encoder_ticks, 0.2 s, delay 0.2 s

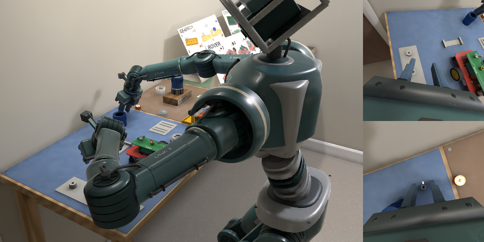R joints 82 9 -110 25 -86 50 28, 728 -205 22, 43 -5 -90, -10 -99 1, 34. L joints 69 79 -79 131 -123 49 36, 452 251 134, 61 -28 -74, -42 -91 0, 42. Torso joints 366. Base. Camera -257 911 745, 47 -75 -47, -85 -52 0
2981,2145,792,2337,1070,2622,2362,34,2831,2950,1154,3534,653,2602,2455,42,366,0,0,2048

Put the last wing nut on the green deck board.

2973,2133,796,2313,1074,2621,2349,34,2831,2950,1154,3534,653,2602,2456,42,366,0,0,2048
